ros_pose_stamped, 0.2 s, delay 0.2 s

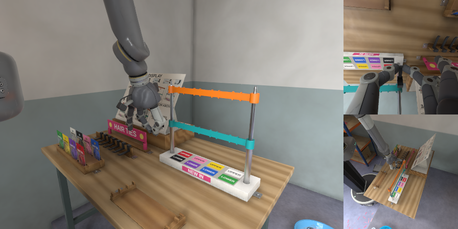R 570 -101 153, 30 -7 -95, 44 89 7, 5, tips 0 -15 176, 30 94 176, 0 14 178, -30 102 174. Base. Camera -41 -343 375, 93 26 -25, 26 -96 -1
pose: {position: {x: 0.5699, y: -0.1011, z: 0.1529}, orientation: {x: 0.231, y: 0.961, z: -0.001, w: 0.154}}
gripper: {position: 0.0052}
thumb: {thumb_x: 0.0000, thumb_y: -0.0150, thumb_z: 0.1755}
index: {index_x: 0.0303, index_y: 0.0942, index_z: 0.1762}
middle: {middle_x: 0.0000, middle_y: 0.0135, middle_z: 0.1777}
ring: {ring_x: -0.0303, ring_y: 0.1019, ring_z: 0.1740}
base: {forward: 0.0000, left: 0.0000, turn_left: 0.000}

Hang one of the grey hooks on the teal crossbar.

pose: {position: {x: 0.5317, y: -0.1955, z: 0.1687}, orientation: {x: 0.232, y: 0.961, z: -0.002, w: 0.153}}
gripper: {position: 0.0000}
thumb: {thumb_x: 0.0000, thumb_y: -0.0092, thumb_z: 0.1733}
index: {index_x: 0.0303, index_y: 0.0940, index_z: 0.1763}
middle: {middle_x: 0.0000, middle_y: 0.0036, middle_z: 0.1737}
ring: {ring_x: -0.0303, ring_y: 0.1085, ring_z: 0.1691}
